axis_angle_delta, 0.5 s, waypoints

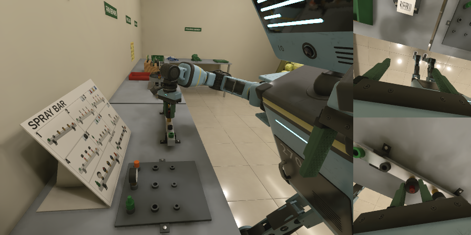R 465 -442 948, -1 0 -100, 68 -73 -1, 33. L 316 245 1147, 0 0 -100, 0 -100 0, 110. Base. Camera 521 351 1303, -11 -90 -42, -99 10 4

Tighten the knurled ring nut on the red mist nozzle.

right position: 0.1 0.0 0.0; rotation: -0.01 0.00 -1.00 62.3; gripper: 2.4
left position: 0.0 0.0 0.0
base: 0.0 0.0 0.0
